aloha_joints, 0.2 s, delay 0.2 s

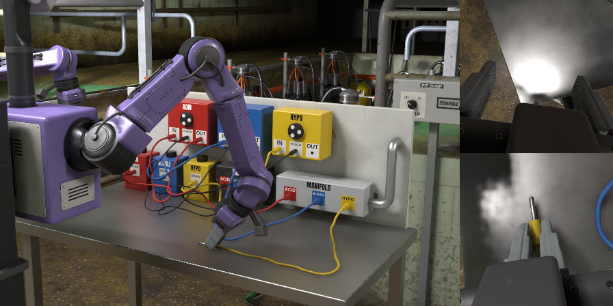R joints 145 25 -32 120 50 -57 -147, 331 -353 20, -2 57 -82, 100 3 0, 13. L joints 126 61 79 121 -35 -109 70, 426 194 252, 15 -8 -99, -43 -90 0, 94. Torso joints 669. Base. Camera -1017 -1199 610, 84 50 -22, 51 -86 0
[2.197, 1.059, 1.370, 2.118, -0.613, -1.906, 1.218, 1.00, 2.536, 0.438, -0.567, 2.094, 0.878, -0.996, -2.568, 0.14, 0.669, 0.000, 0.000, 0.000]

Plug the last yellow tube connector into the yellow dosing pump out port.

[2.196, 1.061, 1.370, 2.118, -0.614, -1.906, 1.217, 1.00, 2.812, 0.262, -0.703, 2.209, 0.988, -1.125, -2.288, 0.00, 0.669, 0.000, 0.000, 0.000]
